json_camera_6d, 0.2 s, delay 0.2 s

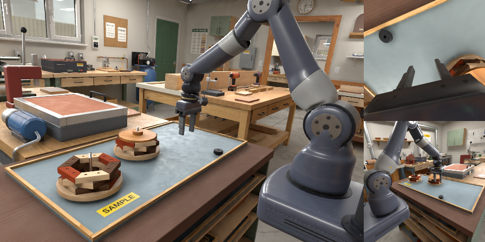R 19 37 978, -9 96 28, -62 17 -77, 56. Base. Camera 1286, 7 -96 -27
{"arm": {"position": [0.019, 0.037, 0.978], "rotation": [0.779, 0.242, -0.578, -0.621, 0.165, -0.766], "gripper": 0.056}, "base": [0.000, 0.000, 0.000]}

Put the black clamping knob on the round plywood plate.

{"arm": {"position": [0.104, 0.074, 1.002], "rotation": [0.841, 0.216, -0.496, -0.535, 0.192, -0.823], "gripper": 0.056}, "base": [0.000, 0.000, 0.000]}
